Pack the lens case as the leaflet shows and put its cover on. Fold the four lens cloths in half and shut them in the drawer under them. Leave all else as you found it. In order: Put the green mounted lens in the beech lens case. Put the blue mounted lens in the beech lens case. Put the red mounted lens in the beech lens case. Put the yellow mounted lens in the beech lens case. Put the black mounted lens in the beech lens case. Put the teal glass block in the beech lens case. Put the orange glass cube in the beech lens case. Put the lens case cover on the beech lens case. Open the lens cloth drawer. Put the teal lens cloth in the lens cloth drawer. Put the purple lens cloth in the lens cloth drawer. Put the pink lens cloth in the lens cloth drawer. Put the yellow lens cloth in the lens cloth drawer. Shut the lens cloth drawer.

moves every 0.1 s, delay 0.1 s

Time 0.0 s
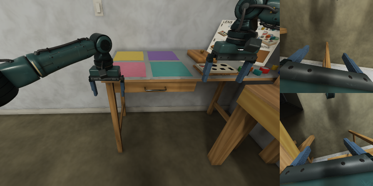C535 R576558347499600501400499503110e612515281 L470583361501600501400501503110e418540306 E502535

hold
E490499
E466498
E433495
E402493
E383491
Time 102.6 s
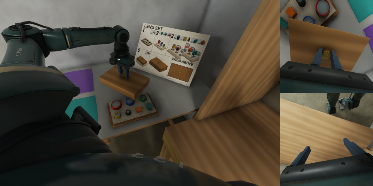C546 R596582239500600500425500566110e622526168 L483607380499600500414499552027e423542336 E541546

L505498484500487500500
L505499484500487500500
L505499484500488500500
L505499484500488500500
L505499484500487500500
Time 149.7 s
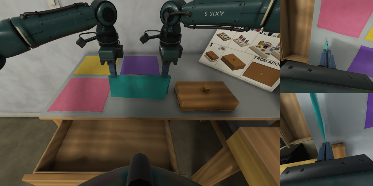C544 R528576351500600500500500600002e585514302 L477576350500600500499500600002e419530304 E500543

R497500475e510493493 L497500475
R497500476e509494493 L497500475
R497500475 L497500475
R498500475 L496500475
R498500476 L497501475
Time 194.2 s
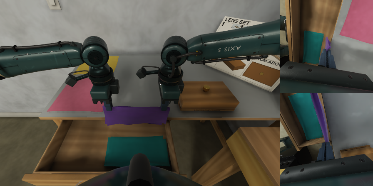C543 R525593323500600500500500600002e595519300 L476593323500600500500500600003e405538298 E500543

R500520499e496506504 L500521500
R500517498 L500517499
R500513498 L500513498
R501512498 L500511497
R500512498 L500512497
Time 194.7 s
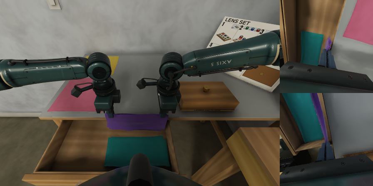C543 R525603323500600500500500600002e593523302 L476603322500600500500500600003e405544298 E500543

R500512498 L500512498
R500511497 L500511497
R500511493 L500510494
R500510490 L499510490
R500509489 L499510489
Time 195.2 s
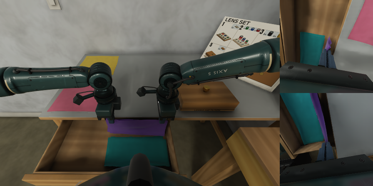C543 R525609320500600500500500600002e593526303 L476609320500600500500500600003e404547298 E500543

R500509489 L500510488
R500510489 L500509488
R501509489 L500509489
R500509489 L500509489
R500508490501500500500 L500508490501500500500
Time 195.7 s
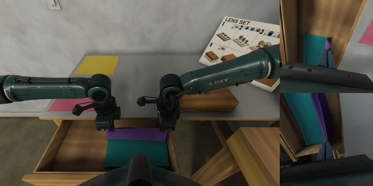C543 R525615314500600500500500600002e593528303 L476615314500600500499500600003e403550297 E500543

R500508490 L500508491
R500508490501500500500 L500508491501500500500
R500508491501500500500e498499501 L500508490
R500508491501500500500 L500507490501500500500e501500500
R500507491501500500500 L500507491
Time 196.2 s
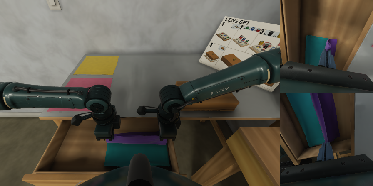C543 R525619309500600502500498600002e592529304 L476619308500600502500498600003e403552296 E500543

R500508490501500500500 L500508491501500500500
R500508491501500500500 L500509490501500500500
R500508491501500500500 L500507491
R500507491501500500500 L500507492501500500500
R500506492502500500500 L499507492502500500500
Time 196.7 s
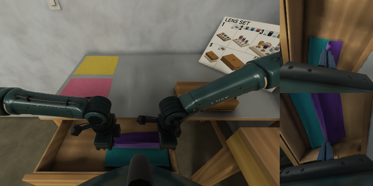C543 R525624303500600504500496600002e591532305 L476623303500600504500496600003e402554296 E500543

R500506492 L499506492502500500500
R500506492501500500500 L500505492502500500500
R500506492502500500500 L500506492
R500506492 L500506492502500500500
R500506493501500500500 L500506493
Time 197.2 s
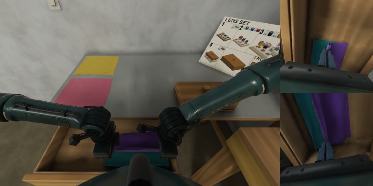C543 R525627299500600508500492600002e589534306 L476627299500600507500493600003e402557295 E500543

R500506493502500500500 L500506493501500500500
R500505493502500500500 L500506493502500500500
R500505493502500500500 L500505493
R500505493502500500500 L500504493502500500500
R500505494 L500504494502500500500
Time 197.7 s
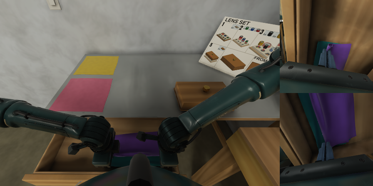C543 R525630295500599511500489599002e588537306 L476630295500599510500490599003e403560295 E500543

R500503497501500500500 L500503496
hold
hold
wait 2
R500500500500500500516 L500500500500500500516
hold
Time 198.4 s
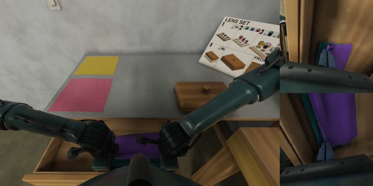C543 R525631294500599512500488599002e587539307 L476631293500599512500488599003e403561295 E500543

hold
hold
hold
hold
R501498497 L500498498
R501497495499500500500 L500497496
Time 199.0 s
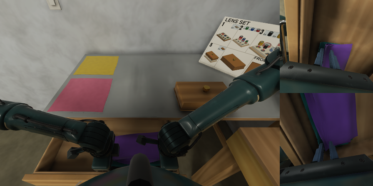C543 R525631294500599512500488599018e587539307 L476631293500599512500488599019e403561295 E500543

R500496495 L500496496
R500496496499500500500 L500496496499500500500
R500496495 L500496495
R500495495499500500500 L500496495499500500500
R500492497e499493499 L499493497
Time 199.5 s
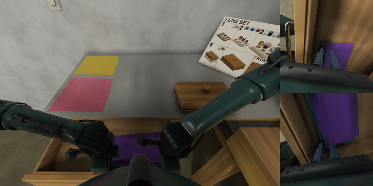C543 R526629291500599511500489599018e588538307 L476629291500599511500489599019e403560295 E500543

R500490498499500500500e500488499 L499489498499500500500
R500488498498500500500e502488498 L500488498498500500500
R500486500498500500503e504489497 L500487500498500501503
R500481505 L500481505498500501500
R500474509498500499506 L500474510498500500505
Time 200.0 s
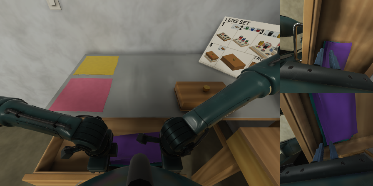C543 R525623290500600508500492600019e588532306 L476623290500600508500492600019e402557295 E500543

R500471511 L500471512498500500500
R500471512498500500503 L500470512498500500503
R500471513497500500500 L500470512498500500500
R500473512 L500473511498500500500e500480501
R500483506499500500500 L500484507e501486501
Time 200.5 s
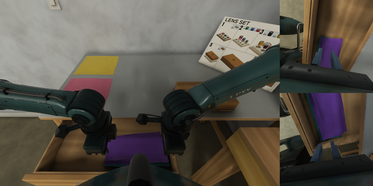C543 R525608296500600504500496600028e594522301 L476607296500600504500496600027e401548295 E500543

Le500497500
R500500501
hold
L500500500
hold
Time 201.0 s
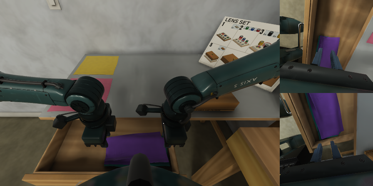C543 R525603298500600503500497600028e595520300 L476603298500600503500497600027e401544296 E500543

R501498508500500500504 L500498508500500500504
R502495523499500500500 L501495524499500500500
R503492534499500500507 L502493534499500500508
R503492537499500500500e502499499 L503492537499500500500
R503492536499500500505e499499500 L502491537499500500504
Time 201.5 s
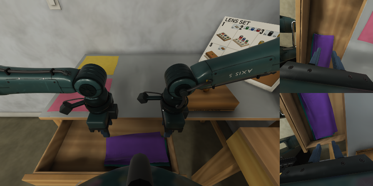C544 R526601308500600502500498600035e597521299 L476601308500600502500498600036e402544296 E500543

R502492536499500500500e498499501 L502492536
R502492537499500500504 L502492536500500500504
R503491536 L502491536499499500500
R502494536 L502494537499500500503
R502499537500500500500 L502499537
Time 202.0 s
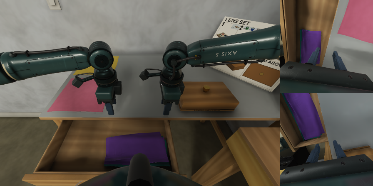C543 R528596329500600500500500600044e595521300 L477596329500600499499501600047e407542300 E500543

R501503538500500500505 L501503538501500500503
R501503538 L501504538
R501503538500500500503 L501503537
R501503537 L502503537e522498509
R501503537501500500503 L502503538500500500505e523497508
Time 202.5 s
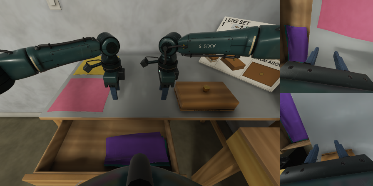C543 R529597350500600499500501600052e588526305 L478597350500600500500500600050e416543305 E500543

R501503538 L501503538
R501502529 L501503529
R500501514 L501501513
R500500503
L500499500
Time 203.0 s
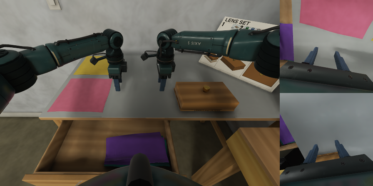C544 R529599364500600500500500600055e578531309 L478598364500600499500501600055e428543308 E500543

hold
R500501490500500500491
R498502473
R497502462500500500488
R497503459e520490491
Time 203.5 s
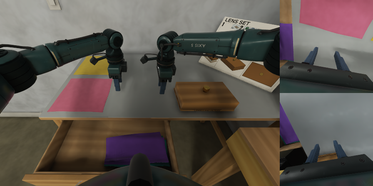C543 R528599356500600500500500600042e582530307 L478598364500600500500500600055e428543308 E500543

R498503459500500500491e517489491
R497503458
R497503458499500500491
R497503459
R497503459500500500491
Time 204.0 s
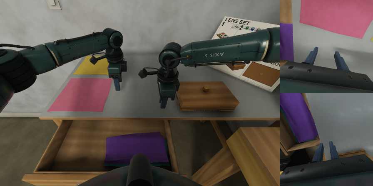C543 R527600333500600500500500600020e592525303 L478598364500600500500500600055e427543308 E500543

R497503459
R497508463e502497498
R498517471e498501501
R498522477499500500496
R498524479
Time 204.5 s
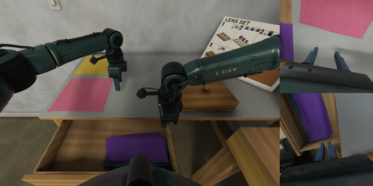C543 R525606313500600501500499600007e594523301 L478598364500600500500500600055e428543308 E500543

R498524479500500500495
R498524479
R498522483
R499519492
R500517498
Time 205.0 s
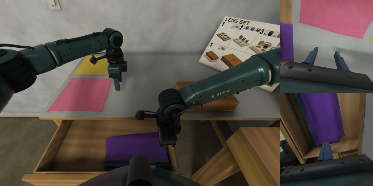C543 R524619303500600500500500600000e591529304 L478598364500600500500500600055e428543308 E500543

R500517500
R500517500
R500516499
R500516499e495507503
R500516500
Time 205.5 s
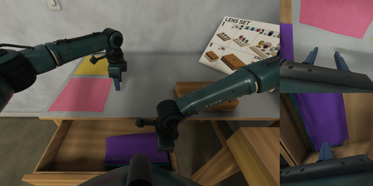C543 R524628303500600500500500600000e589536306 L478598364500600500500500600055e427543308 E500543

R500513500
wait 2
L500500500
hold
R500500500
R500502500
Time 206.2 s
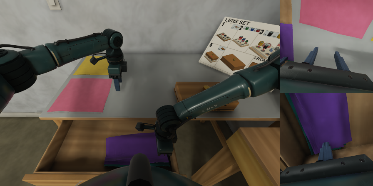C543 R524633303500600500500500600000e588539307 L478598364500600500500500600055e427543308 E500543

hold
R500502500
R500502500
hold
hold
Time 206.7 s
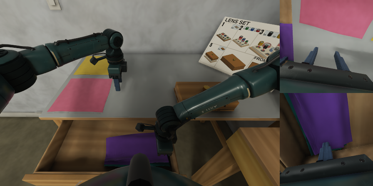C543 R524634303500600500500500600000e588539307 L478598364500600500500500600055e428543308 E500543

hold
R500501500
hold
R500501500
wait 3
R500501500
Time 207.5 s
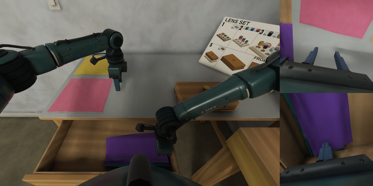C543 R524635303500600500500500600000e588540307 L478598364500600500500500600055e428543308 E500543

R500502500
hold
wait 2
R500501500
hold
R500501500
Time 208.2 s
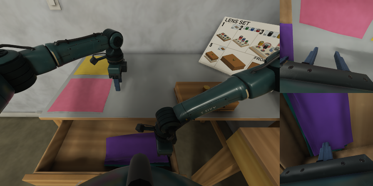C543 R524635303500600500500500600000e588540307 L478598364500600500500500600055e428543308 E500543

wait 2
R500501500
R500502500
hold
R500502500499500501500
hold
R500501500500500500500
hold
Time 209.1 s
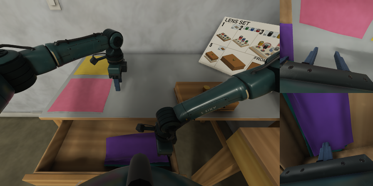C543 R524636303500600500500500600000e588540307 L478598364500600500500500600055e428543308 E500543

hold
R500501499
R500501497
R500501496
R501502495
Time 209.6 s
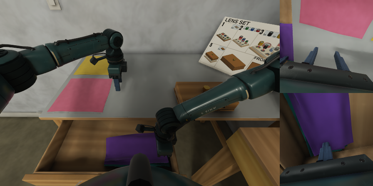C543 R524636302500600500500500600000e588540307 L478598364500600500500500600055e428543308 E500543

R501502495
R501501496
R501501496
R501501496
R501502497
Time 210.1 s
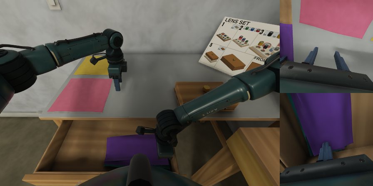C543 R525636300500600500500500600000e588541307 L478598364500600500500500600055e428543308 E500543

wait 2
R500500499
R500499500
R500500499
R500500498
R500500497
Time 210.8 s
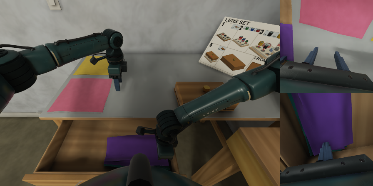C543 R525635300500600500500500600000e588541307 L478598364500600500500500600055e428543308 E500543

R500500497
R500500496
R500500496
hold
hold
